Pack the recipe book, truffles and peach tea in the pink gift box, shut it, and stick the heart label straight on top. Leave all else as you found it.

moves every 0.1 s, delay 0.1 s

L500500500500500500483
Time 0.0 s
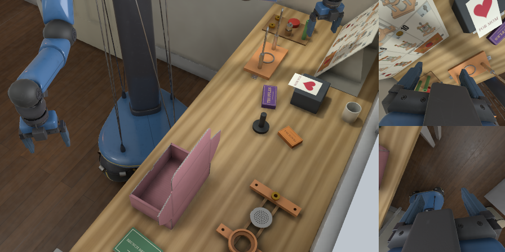C552 R397740416500600500403500477094e399697494 L633743556500600500403500477094e555697564

R503501498499499499500 L497499497500501499500
R508504495497497499500 L492498491500504499500
R517509490494495497500 L485498481500508498500
R526513483491492495500 L477498469500511496500
R531516479488490495500 L470500462500514496500
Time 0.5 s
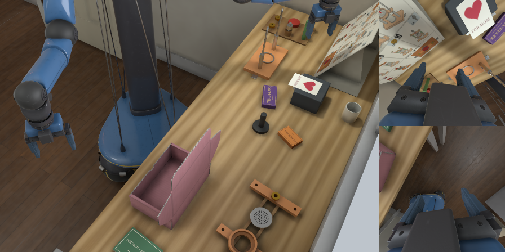C552 R403743412504600493404502472094e400697495 L628742550503600500401503486077e551699562

R535518477487489495500 L467503460500516497500
R536517477487489494500 L466505460501516498500
R536516477487489493500 L466506460501516499500
R536516479487489494500 L466506460501516501500
R534515479487489494500 L465506460501516503500
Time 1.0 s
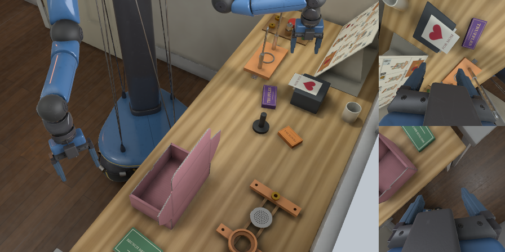C552 R422753399518595473412502452094e404697495 L610744528508600500402508516077e535706557

R528512483489491495500 L466506460500516504500
R519508489492494497500 L467506462500515504500
R510504494496497498500 L473504470500512504500
L482502480500508503500
L491501489500504502500
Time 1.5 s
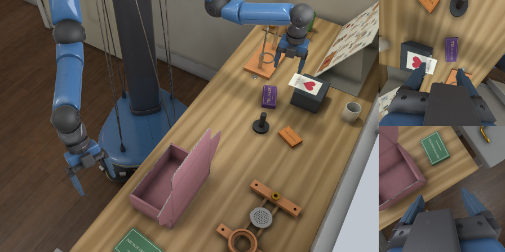C552 R433758393527589462419500441094e407696494 L592747507501600500410501543077e528707552

hold
hold
hold
hold
L500499500 B502498503
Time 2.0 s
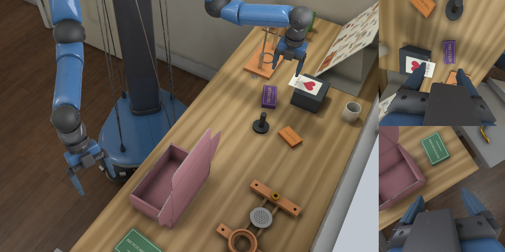C552 R433758393527588462419500441094e407696494 L591747506500600500410500544077e528707552

B507492509
B514483518
B521475526
B526470533
B530467537
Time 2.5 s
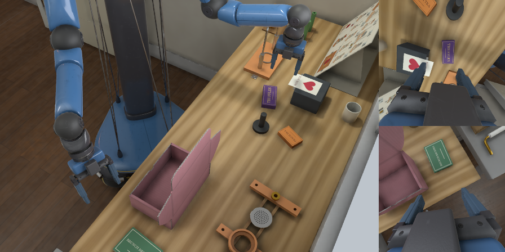C552 R439757384530588464423500436094e406696485 L589747508500600500407500538077e524707549

B532465540
B532464540
B530466539
R501499501 B527470535
B522476529
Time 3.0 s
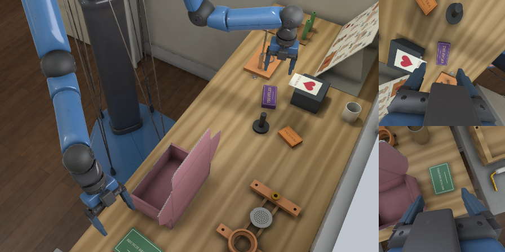C552 R454758362535589469433500425094e406696458 L583747507500600500403500523077e513707539

B516482521
B509489512
hold
hold
hold
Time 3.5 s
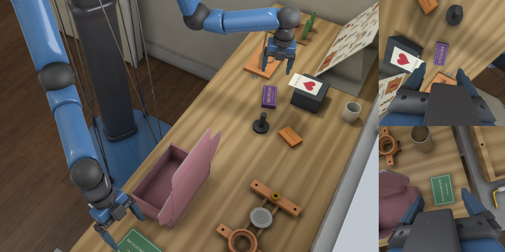C552 R460758355536589471438500422094e408696445 L582747507500600500402500518077e509707534

hold
hold
hold
hold
hold
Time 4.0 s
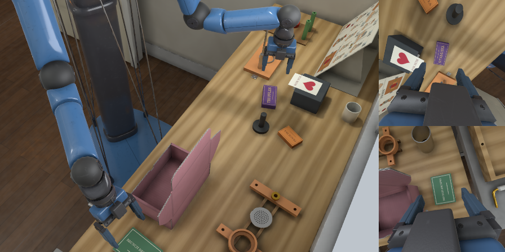C552 R460758355536589471438500422094e408696446 L582747507500600500402500518077e509707534

hold
hold
R500501500 L500501500
R500506500e500506500 L500506500e500506500
R500514500e500515500 L500514500e500515500
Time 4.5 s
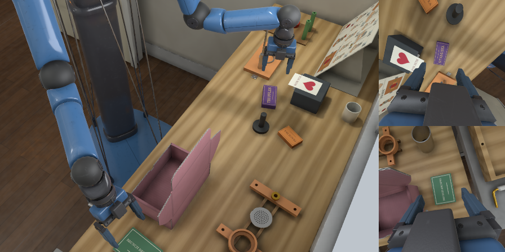C552 R460758355536588471438500422094e408696445 L582748507500600500402500518077e509707534

R500521500e500520500 L500521500e500520500
R500524500e500520499 L500524500e499521500
R500524500e500520499 L500524500e499520500
R500521500e500520500 L499521500e500520500
R500517500e500520500 L499516500e500520500
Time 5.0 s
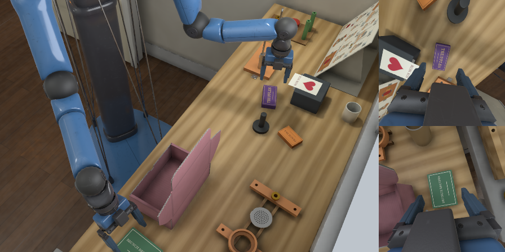C552 R460771355536589471438500422094e408706445 L582760507500600500402500518077e509717534

R499510500e499519501 L500510500e502518499
hold
hold
hold
R500501501
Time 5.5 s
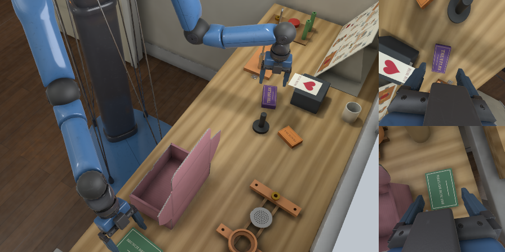C552 R460774355536588471438500422094e407713446 L582764507500600500402500518077e509724534

hold
R502502499
R504505498
R508510495
R511517493500499500500
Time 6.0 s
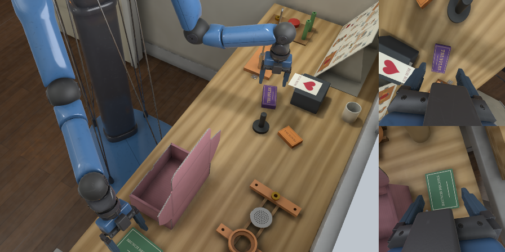C552 R461776355536588471438500422094e408712445 L582764507500600500402500518077e509724534

R510519494
R505519497
R501516499
R499512500
R499508501
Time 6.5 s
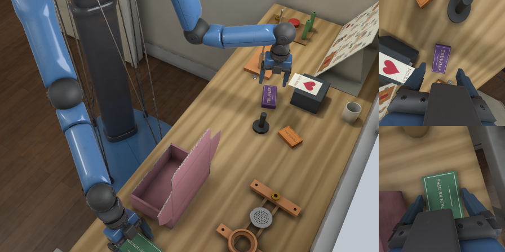C552 R465786352537589471438500421094e412706438 L582764507500600500402500518077e509724534

hold
hold
R500500500499500500494
hold
hold
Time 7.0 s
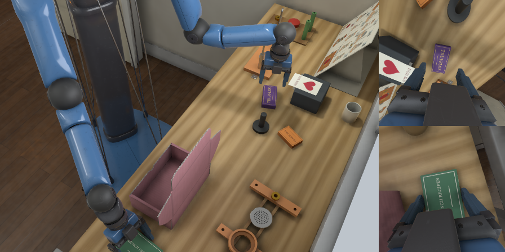C552 R465787353537588471438499421094e412705437 L582764507500600500402500518077e509724534

hold
hold
hold
R500500500
R500494500
R500487500
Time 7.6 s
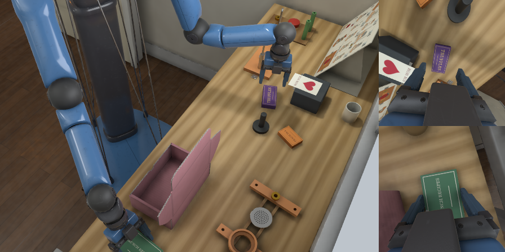C552 R464787353537588471438500421090e412706438 L582764507500600500402500518077e509724534

R498476504501499501500
R495467510503499502500
R494463519503500503500
R495464526503499503500
R500469531502499503500
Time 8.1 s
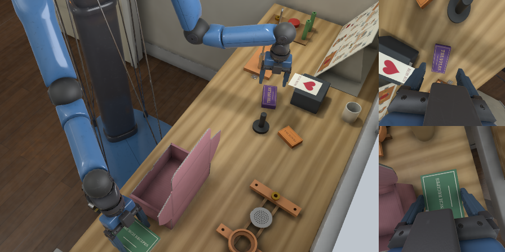C552 R462772359534590474439500421090e409712445 L582764507500600500402500518077e509724534

R505474533502499502500
R510480535502499501500
R515484538501498501500
R520489541500498500500
R525494542500498499500
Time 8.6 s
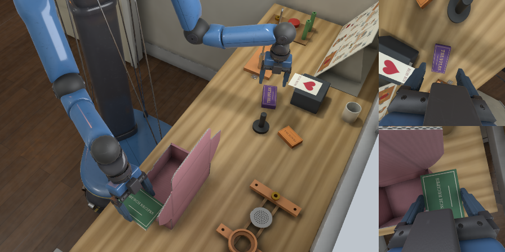C552 R469759380532592477441500419090e408720460 L582764507500600500402500518077e509724534

R530499541499497498500
R532502539498497497500
R532505536498497496500
R531506532498497496500
R523505523498498497500
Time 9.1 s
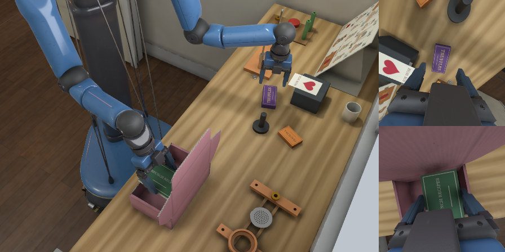C552 R484761399537590476445500416090e408723470 L582764507500600500402500518077e509724534

R515504514498498498500
R507502507
hold
hold
hold
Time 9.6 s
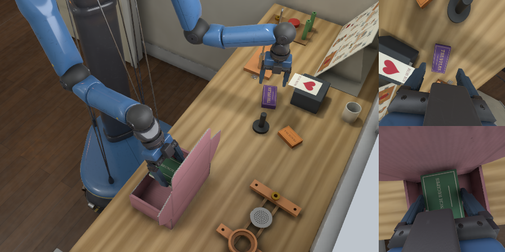C552 R490762405540588475447500415090e409724473 L582764507500600500402500518077e509724534

hold
R497506502501500502500 L500507502
R495514503502500504500 L501515503
R496523500502500504500 L502523505
R499530497502500503500 L503529506
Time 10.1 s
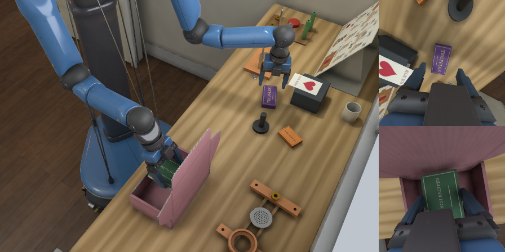C552 R489766406536590477447499415090e409724473 L582768508500600500402500518077e508724535

R502533496500500499500 L502531505500501500500
R504531496497500495500 L501529503
R502525498497500495500 L500525502
R500517500499500497500 L500520501
R500512500 L500516500
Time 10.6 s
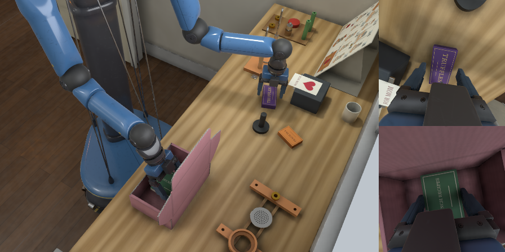C552 R490783404540588475447500415090e409724473 L583784510500600500402500519077e508724535

R500509500 L500512500
R500505500 L500507500
hold
hold
R500499500500500500504 L499499501500500500476
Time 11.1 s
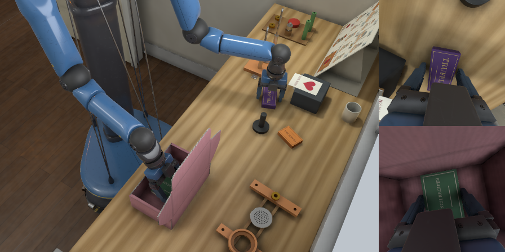C552 R490786404540588475447500415090e409724473 L583789510500600500402500519077e508724535

hold
L500500500
hold
hold
hold
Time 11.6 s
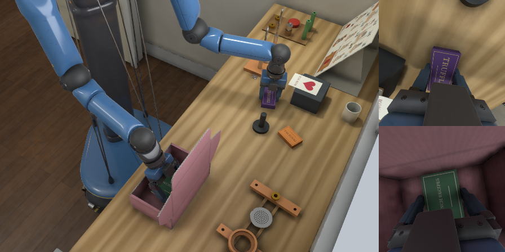C552 R490786404540588475447500415094e409724472 L583789510500600500402500519055e508724535

R499499501 L500498500
R500492501 L500493500
R500484500499499500460 L499487500
R498476498498494501460 L492485499499501499500
R495470495497488502460 L482484498499503499500
R492468490495485503500 L469483493499504498500
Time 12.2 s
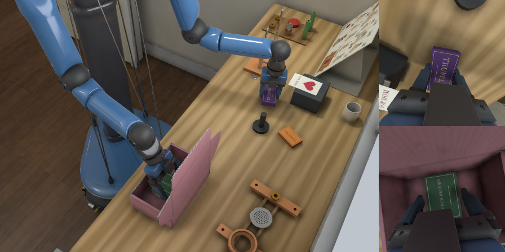C552 R490780403540588476450499413094e408724473 L582784510500600500402501520055e506725536

R488469486495484504460 L458482488499505498500
R486471483495483504460 L453483483499506498500
R485472481495482504469 L454485479499506498500
R484474479495483504500 L456486475499505499500
R484475479495483504500 L457487471499505499500
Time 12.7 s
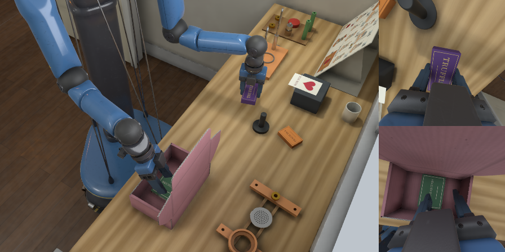C552 R483763396541589480481487403053e408723468 L560775503505600498405505529055e487728541

R483475479494483504500 L459488468499505499500
R482476479494483504500 L461489465500505499500
R482476478495483504500 L463490462500505499500
R483476478495483504500 L464490460499505500500
R483476479495483504500 L467491459499504500500
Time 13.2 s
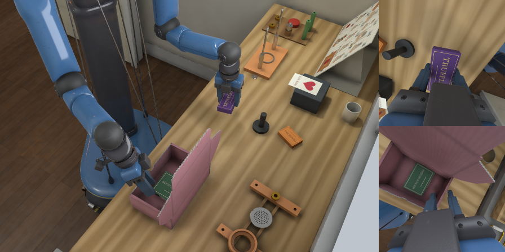C552 R473749384541590485514477404030e409719458 L537769485507600497408508538055e482728545

R483476479495483504500 L469492457500504500500
R484476480495483504500 L470493455500504501500
R485477482495484504500 L471493454500503501500
R489483487496489503500 L472493453500503501500
R493489492498493501500 L472494452500503501500
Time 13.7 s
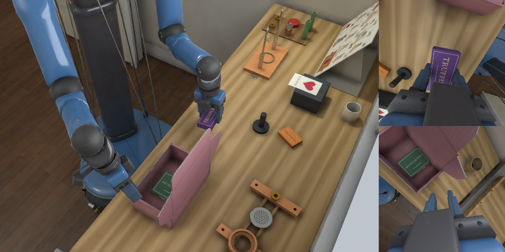C552 R464735372538592489548470418030e410712445 L518764459507600497411508545055e487727531

R497495496 L473495453500503501500
R499498499 L474496452500503502500
L475497452501502502500
L475498452501502502500
L474499452500502502500
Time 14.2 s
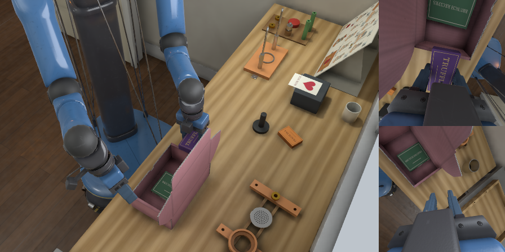C552 R462733370538592489552469420030e410711443 L505762435505600498413506550055e488723513

L473500453500502502500
L472501457501501503500
L473501461501501503500
L479501472
L486501483
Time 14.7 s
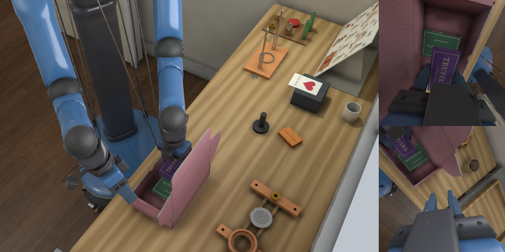C552 R462733370538592489551469420030e410711443 L490763411501600500415501552055e485711491

L493501492499501501500
hold
hold
hold
R500500500501500501500 L501505500
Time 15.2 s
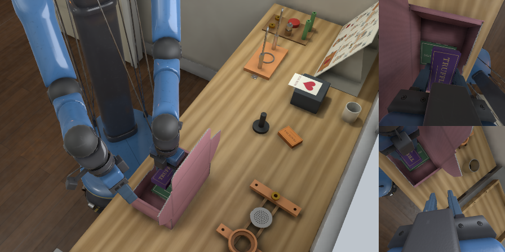C552 R462733370538592489551469420030e410711443 L486763407500600500415500553055e484708487

R499500501503500503500 L502512499
R499500502506500504500 L504521498
R499500502508500505500 L506529498
R500500502507499504500 L505530498
R500499501505499503500 L503525499500499499500
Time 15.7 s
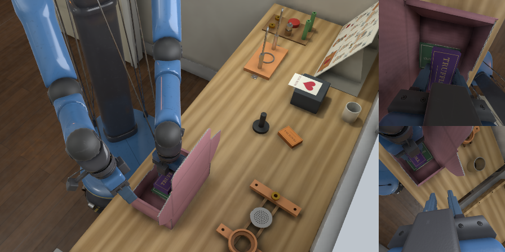C552 R462733371532595499553481418030e412707439 L488775406500600500415500553055e485706485

R499499501 L501519500
L499514500
L499510500
L500508501500500500515
hold
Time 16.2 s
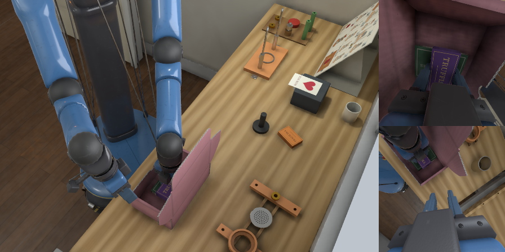C552 R462733371530595502554484417030e413706438 L488784405501600500415500552055e485704482

hold
hold
hold
hold
L500499500
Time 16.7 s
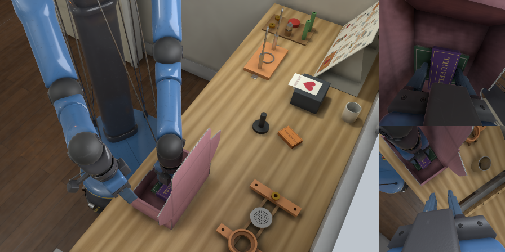C552 R462733371530595502554484417030e413706438 L488784405500600500415500552070e485704482

L500493500
L500485500499500500505
L500477503499498500500
L502471508498494500500
L506469518497490500500
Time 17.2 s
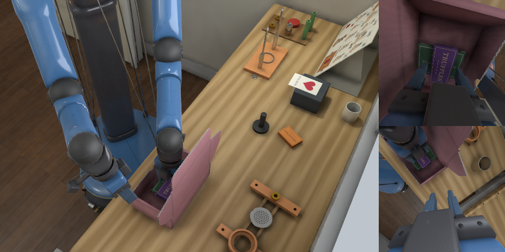C552 R462733371530595502554484417030e413706438 L488776406501600499414501550072e485707485

L511471529496486500500
L517475536495484500500
L522478540495483500500
L526482541496483500500
L530485540496483501500
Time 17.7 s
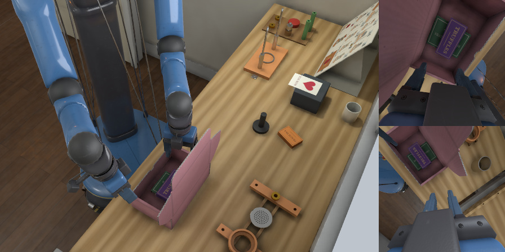C552 R462733371530595502554484417030e413706438 L499761426502599489402505521075e487721509

L535487537496483501500
L538490535497483501500
L540492533498484502500
L543493531498484502500
L545495528499484502500
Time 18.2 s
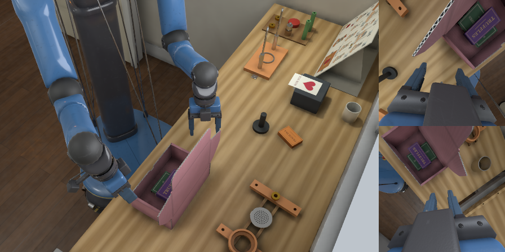C552 R462733371530595502554484417030e413706438 L520755445503599483401502489075e490726524

L546497525499485502500
L548499522500485502500
L549500520501485502500
L550501517501486502500
L550503515502486502500
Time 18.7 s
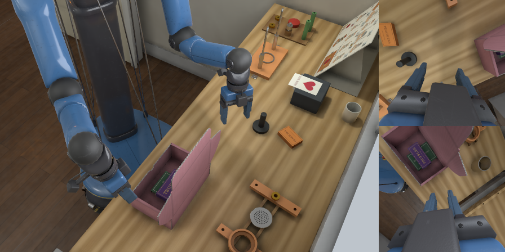C552 R462733371530595502554484417030e413706438 L544755456503599484407497464075e496725525

L551505512503486502500
L551507510503487502500
R500500500 L551509508504491501500
L550511506504496501500
L549515504505500501500
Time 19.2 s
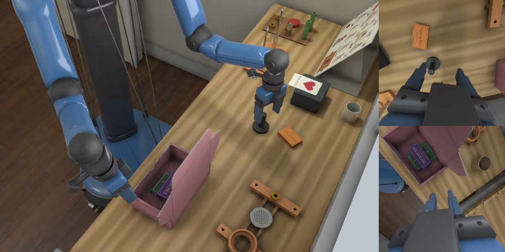C552 R462733371530595502554484417030e413706438 L572759461502600490417496445075e511720519

L547519503505501500500
L539522501505502500500
L530524499504502500500
L517521499503501499500
L507516499502501499500
